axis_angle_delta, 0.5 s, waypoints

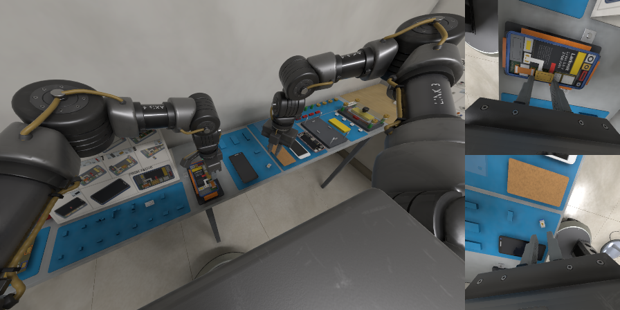R 427 -341 105, 0 0 -100, -87 -49 0, 19. L 467 -93 46, 0 0 -100, 100 3 0, 33. Base. Camera 121 -31 564, 59 -26 -77, -40 -92 0

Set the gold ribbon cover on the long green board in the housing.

right position: 0.0 0.0 0.0
left position: 0.3 0.5 -0.2; rotation: -1.00 0.00 0.00 12.6; gripper: 3.1
